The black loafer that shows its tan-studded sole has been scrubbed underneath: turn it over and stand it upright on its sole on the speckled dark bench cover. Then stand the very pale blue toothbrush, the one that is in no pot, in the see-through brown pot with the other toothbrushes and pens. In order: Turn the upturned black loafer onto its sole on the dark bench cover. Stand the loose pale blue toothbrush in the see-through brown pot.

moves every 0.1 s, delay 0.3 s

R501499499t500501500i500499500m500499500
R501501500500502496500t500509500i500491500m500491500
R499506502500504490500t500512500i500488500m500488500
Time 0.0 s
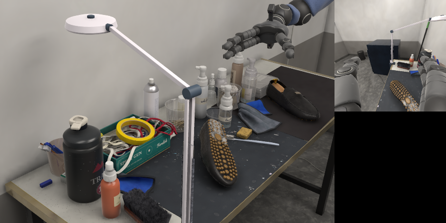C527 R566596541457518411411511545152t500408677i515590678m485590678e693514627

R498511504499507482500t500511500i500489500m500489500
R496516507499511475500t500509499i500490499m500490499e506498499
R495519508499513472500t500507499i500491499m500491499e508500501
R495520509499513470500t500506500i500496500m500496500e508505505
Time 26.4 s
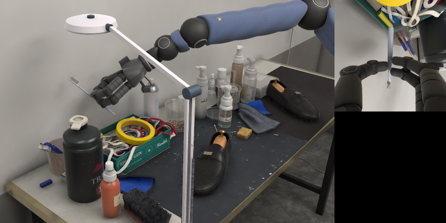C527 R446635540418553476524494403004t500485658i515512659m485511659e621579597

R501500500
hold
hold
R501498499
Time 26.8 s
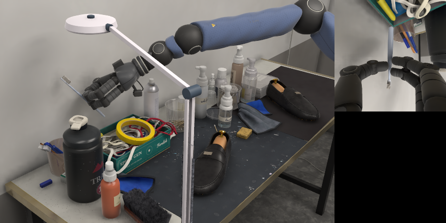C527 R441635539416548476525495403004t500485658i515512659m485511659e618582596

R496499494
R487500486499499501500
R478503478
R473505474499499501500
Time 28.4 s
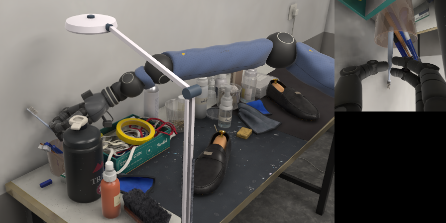C527 R420655521415545473527493404004t500485658i515512659m485511659e596610585

hold
hold
hold
R501498499t500503498i500498499m500499500
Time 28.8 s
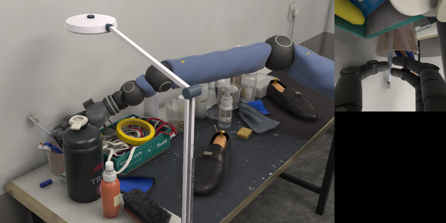C527 R420659521415545473527493404004t500485658i515512659m485511659e596611586

Rt500499500i500499500m500499500
Rt500498500i500502500m500502500
Rt500497500i500503500m500503500
Rt500496500i500505500m500505500
Ri500505500m500506500
hold
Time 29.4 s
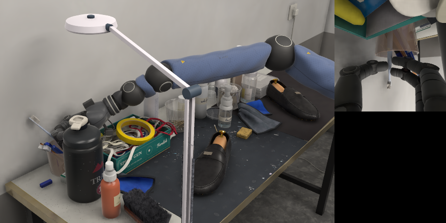C527 R420659521415545473527493404006t500484658i515513659m485511659e596612586

Ri500502501m500503501
hold
hold
R504492501
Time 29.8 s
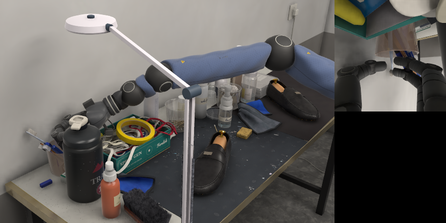C527 R420659521415545473527493404015t500480658i515518659m485518659e595612586

R508483504
R515474508
R521470511
R526470514
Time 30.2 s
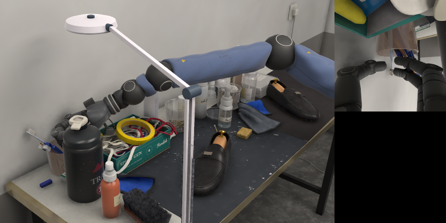C527 R422657522415545473527493404016t500480658i515518660m485518660e597610588

R531472516
R534473517
R536472518
R535472517500499499500
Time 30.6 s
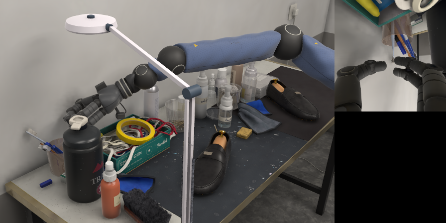C527 R433645528415545473527493404016t500480658i515518660m485518660e606603597

R534474516
R529477513
R522482510
R513489506
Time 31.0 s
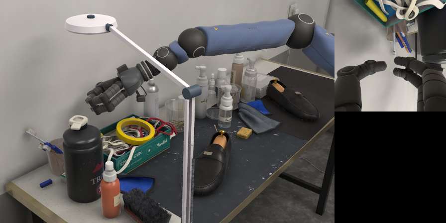C527 R446635534415545472527493404016t500480658i515518660m485518660e616598607

Re501504504
R501497499
hold
R502497499
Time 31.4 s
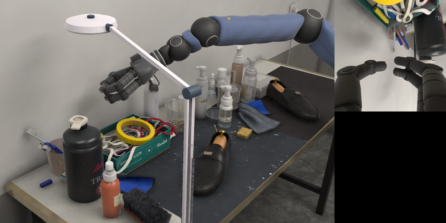C527 R454629538415545472528493404016t500480658i515518660m485518660e624595613

hold
hold
hold
hold
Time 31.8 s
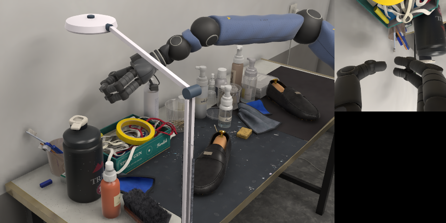C527 R454629538415545472528493404016t500480658i515518660m485518660e624596614

hold
hold
hold
hold
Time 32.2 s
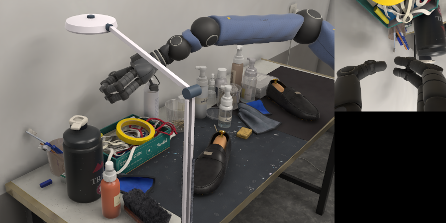C527 R454629538415545472528493404016t500480658i515518660m485518660e624596614

hold
hold
hold
hold
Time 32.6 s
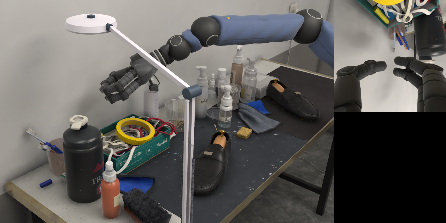C527 R454629538415545472528493404016t500480658i515518660m485518660e624596614

done
